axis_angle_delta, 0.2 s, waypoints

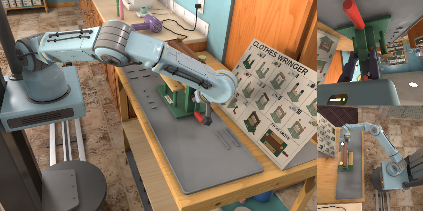R 576 -272 106, 1 71 -70, -100 0 0, 32. Base. Camera 176 -967 644, 28 76 -58, 94 -34 1

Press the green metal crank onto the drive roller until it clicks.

position: -0.1 -1.7 2.0
base: 0.0 0.0 0.0
